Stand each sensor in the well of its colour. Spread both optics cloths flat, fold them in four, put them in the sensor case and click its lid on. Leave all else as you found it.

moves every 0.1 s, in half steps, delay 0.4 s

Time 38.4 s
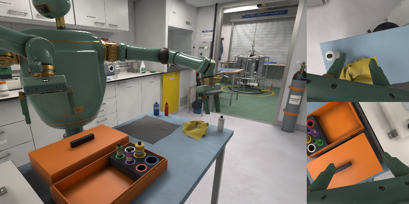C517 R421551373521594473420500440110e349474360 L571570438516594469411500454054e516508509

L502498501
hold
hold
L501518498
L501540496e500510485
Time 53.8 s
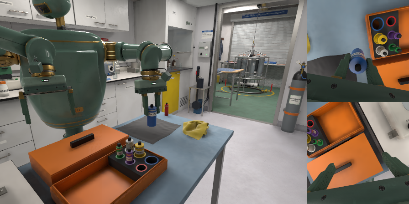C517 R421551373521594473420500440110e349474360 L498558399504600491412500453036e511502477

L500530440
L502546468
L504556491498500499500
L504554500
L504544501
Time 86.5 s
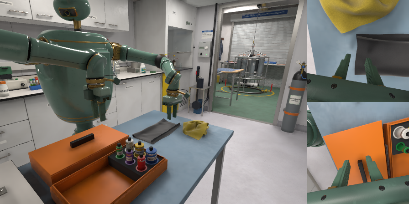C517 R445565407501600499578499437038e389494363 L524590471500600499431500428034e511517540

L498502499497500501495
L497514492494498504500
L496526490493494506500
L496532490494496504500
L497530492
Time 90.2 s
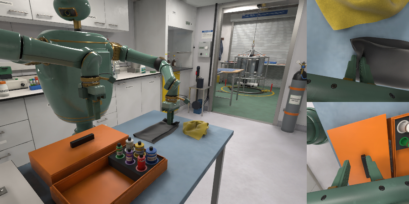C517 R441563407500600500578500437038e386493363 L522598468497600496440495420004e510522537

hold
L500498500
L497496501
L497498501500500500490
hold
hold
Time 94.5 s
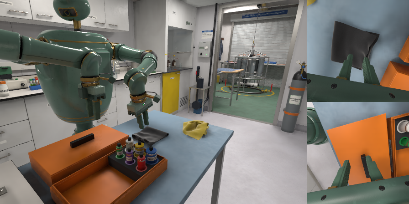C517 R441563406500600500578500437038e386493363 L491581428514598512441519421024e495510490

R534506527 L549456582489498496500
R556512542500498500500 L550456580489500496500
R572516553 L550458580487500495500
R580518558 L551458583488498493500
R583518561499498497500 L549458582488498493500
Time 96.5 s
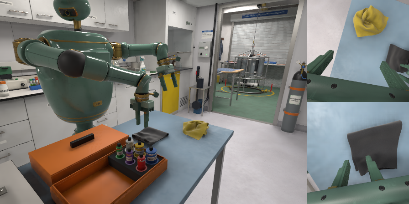C517 R486588440499600500580500439038e432512396 L524551482528594481444500417110e508497565

hold
R507504514498510495500
R513512527495520491500
R511520526494520493500
R508522518496514494500
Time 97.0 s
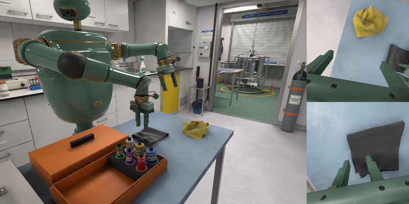C517 R486589439500600500580500439038e432512396 L524551482528594481444500417110e508497565

R503516508
hold
R500500500500500500500
hold
hold
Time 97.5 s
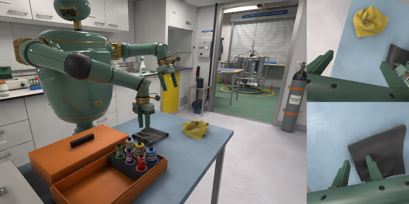C517 R488593444505600496571494430038e435514400 L524551482528594481444500417110e508497565

hold
R498504499
R498510499
R498514499497500501500
R500514500
R500512500500500500500
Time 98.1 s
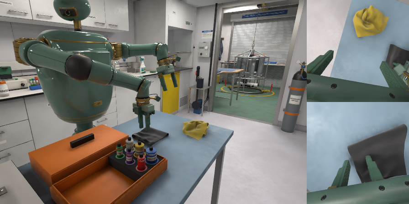C517 R488594444505600496571494430038e435514401 L524551482528594481444500417110e508497565

R500512500
R500512500
R500514500
hold
hold
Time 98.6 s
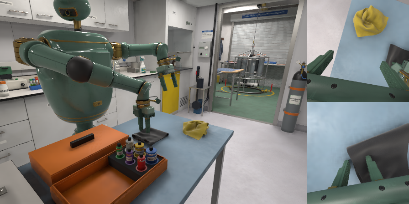C517 R488597444504600495571494430038e435517402 L524551482528594481444500417110e508497565

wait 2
R498512499
R497510501
R500508500500502500492
R501506498498502499500
R504506495498500499490
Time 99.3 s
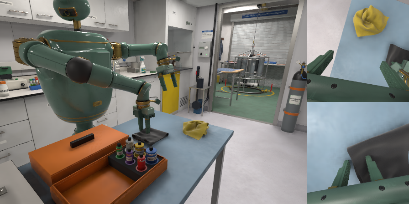C517 R488597444504600496571494430037e435517402 L523551482528594481444500417110e508497565

R505506493498500499500
R505506493498500499490
R505506493498500499490
R504508495498500499495
R505506493
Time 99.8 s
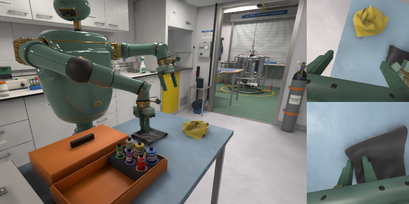C517 R489597444505600495570493429022e435517402 L523551482528594481444500417110e508497565

R506506491498500499495
R506506490498500499495
R505506493
hold
hold
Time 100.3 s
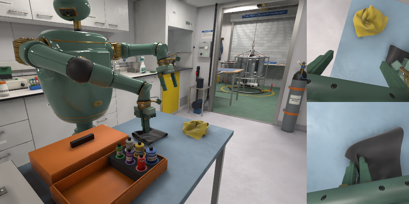C517 R491597442506600493570491429005e435517402 L523551482528594481444500417110e508497565

R499506497
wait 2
R500498500
R499498497500500500500
R501498498500500500490
R498500499
hold
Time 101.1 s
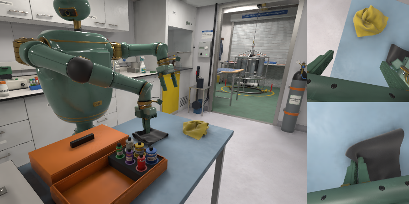C517 R492597441507599493570490429005e435517402 L523551482528594481444500417110e508497565

hold
hold
hold
hold
R504476495
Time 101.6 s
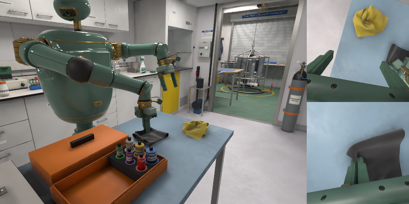C517 R491597441507599492570490429004e435516402 L524551482528594481444500417110e508497565

R511452489
R515428484
R516416483
R518406481
R521406480
R521402480
R519402480
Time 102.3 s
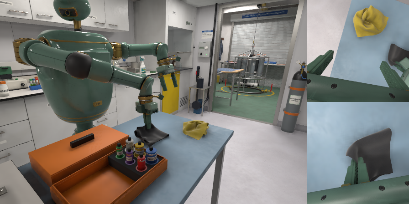C517 R493588439507599493570490430004e435511400 L524551482528594481444500417110e508497565

R517404474
R514408465
R504424441
R492442419500498500500
R477468402500494500500
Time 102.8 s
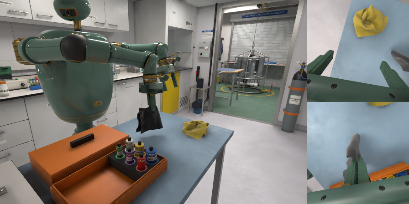C517 R498563434507599493570490430004e435497398 L524551482528594481444500417110e508497565

R469486395500494500500
R467496394500494500500
R467496394498494499500
R467496394498494499500
R467496394500496500500e450504458
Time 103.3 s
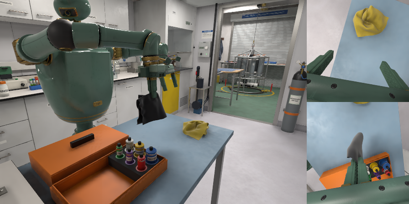C517 R498546417507599493572490431004e428489390 L524551482528594481444500417110e508497565

R467496394500496500500
R467494394500494500500
R467496394498494499500
R468496392498494499500
R467494394
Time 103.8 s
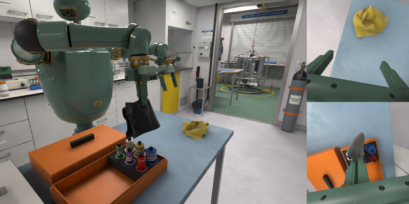C517 R490545389508599493575489435004e415491376 L524551482528594481444500417110e508497565

R467494394498496499500
R467496394498494499500
R469496395498494499500
R468494397498496499500
R470494402498496499500
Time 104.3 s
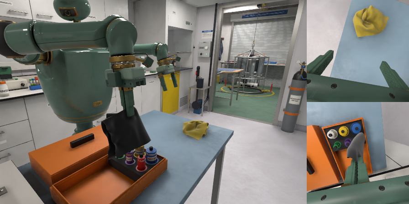C517 R482544361509599493578489439004e404494370 L524551482528594481444500417110e508497565

R477494422498496499500
R484496444498496499500
R492496471
hold
hold
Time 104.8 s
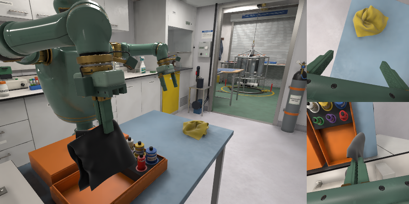C517 R473543334510599494581489442004e403496369 L524551482528594481444500417110e508497565

hold
hold
hold
hold
B501501500
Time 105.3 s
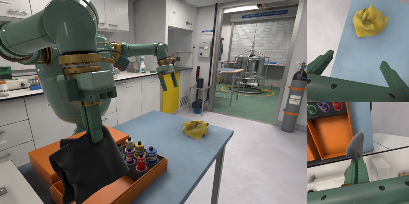C517 R471543326510599493582488444004e406496370 L524551482528594481444500417110e508497565

B504503498
B509507496
B513511495
B517514493
B521517492
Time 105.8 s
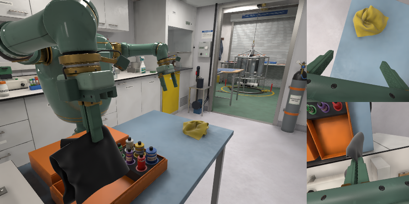C517 R471543326510599493582488444004e406496370 L524551482528594481444500417110e509497565

B523519491
B524520490
B524519490
B523518491
B520516492
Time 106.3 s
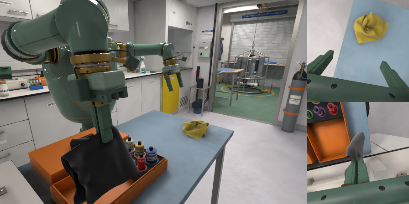C517 R477543325510599493581488442004e413496371 L533551480528594480443500418110e519497563

B517514494
B512511495
B507507497
hold
hold
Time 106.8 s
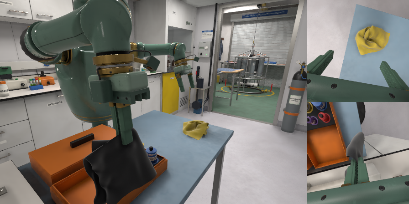C517 R487543324510599493579488439004e424496372 L548551477527594479440500420110e537497560

hold
R500500500
hold
hold
hold
